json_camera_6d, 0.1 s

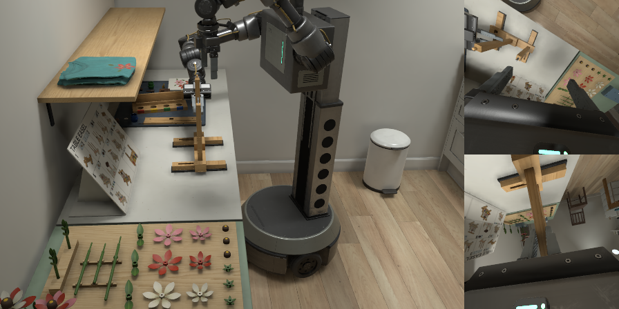R -134 -170 1764, 8 87 -49, 100 -4 9, 17. L -77 -284 1491, -1 86 51, 31 49 -82, 110. Base. Camera 1734, 1 -86 -51
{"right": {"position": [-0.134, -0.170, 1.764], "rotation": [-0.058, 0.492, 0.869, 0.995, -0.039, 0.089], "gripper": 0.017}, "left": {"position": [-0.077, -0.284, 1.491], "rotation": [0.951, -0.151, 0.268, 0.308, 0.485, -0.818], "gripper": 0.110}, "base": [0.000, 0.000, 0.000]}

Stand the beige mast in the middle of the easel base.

{"right": {"position": [-0.134, -0.166, 1.767], "rotation": [-0.059, 0.493, 0.868, 0.995, -0.038, 0.090], "gripper": 0.008}, "left": {"position": [-0.077, -0.285, 1.491], "rotation": [0.951, -0.149, 0.269, 0.308, 0.485, -0.818], "gripper": 0.110}, "base": [0.000, 0.000, 0.000]}
